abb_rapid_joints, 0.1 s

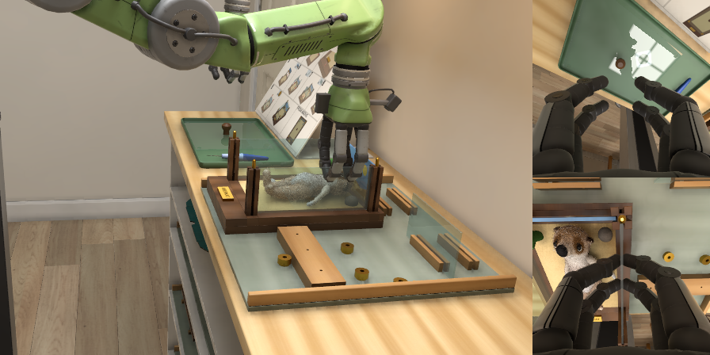R joints -17 -10 63 46 136 124 -116, 492 -70 104, -1 -1 -100, 1 -100 1, 0, tips 18 -5 146, 18 7 146, -18 7 146, -18 -6 146. L joints 40 -8 71 40 126 138 -153, 405 476 156, -8 -4 -100, 50 -87 0, 32, tips 19 24 147, 18 -24 146, -18 -24 147, -18 24 147. Torso joints 847. Base. Camera 108 -1015 455, 25 91 -34, 97 -24 7
T_ROB_R: MoveAbsJ [-17.5,-10.2,62.8,46.4,136.3,123.8,-116.2], vmax, fine, tool0;
T_ROB_R: g_MoveTo 0.0;
T_ROB_R: Set_thumb [18.2,-5.2,145.6];
T_ROB_R: Set_index [18.4,7.1,145.7];
T_ROB_R: Set_middle [-18.4,6.5,145.8];
T_ROB_R: Set_ring [-18.4,-5.8,145.5];
T_ROB_L: MoveAbsJ [40.1,-8.1,71.2,40.2,126.3,138.4,-153.1], vmax, fine, tool0;
T_ROB_L: g_MoveTo 31.7;
T_ROB_L: Set_thumb [18.5,23.6,146.6];
T_ROB_L: Set_index [18.4,-24.0,146.5];
T_ROB_L: Set_middle [-18.4,-24.5,147.0];
T_ROB_L: Set_ring [-18.4,24.1,146.7];
Set_torso [847.3];
Set_base [0.0,0.0,0.0];

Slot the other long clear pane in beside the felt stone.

T_ROB_R: MoveAbsJ [-17.5,-10.3,63.0,46.4,136.1,124.0,-116.3], vmax, fine, tool0;
T_ROB_R: Set_thumb [18.2,-2.7,144.1];
T_ROB_R: Set_index [18.4,2.1,143.3];
T_ROB_R: Set_middle [-18.4,1.6,143.3];
T_ROB_R: Set_ring [-18.4,-1.3,143.5];
T_ROB_L: MoveAbsJ [40.2,-8.1,71.1,40.2,126.3,138.4,-153.1], vmax, fine, tool0;
T_ROB_L: Set_thumb [18.5,23.3,146.6];
T_ROB_L: Set_index [18.4,-23.4,146.3];
T_ROB_L: Set_middle [-18.4,-24.4,147.0];
T_ROB_L: Set_ring [-18.4,24.2,146.7];
Set_base [0.2,0.0,0.0];
